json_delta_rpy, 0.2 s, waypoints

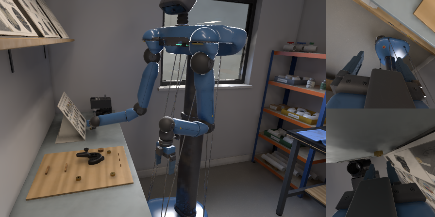R 368 -618 908, -15 -90 -41, 99 -16 0, 35. L 300 234 954, 0 0 -100, 0 -100 0, 94. Base. Camera 880 945 1541, -59 -75 -30, -80 60 4

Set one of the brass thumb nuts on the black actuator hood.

{"right": {"position": {"x": 0.2, "y": -0.5, "z": -8.3}, "rotation": {"roll": 0.0, "pitch": 0.0, "yaw": 0.5}}, "left": {"position": {"x": -0.1, "y": 0.1, "z": 0.0}}, "base": {"forward": 0.0, "left": 0.1, "turn_left": 0.0}}
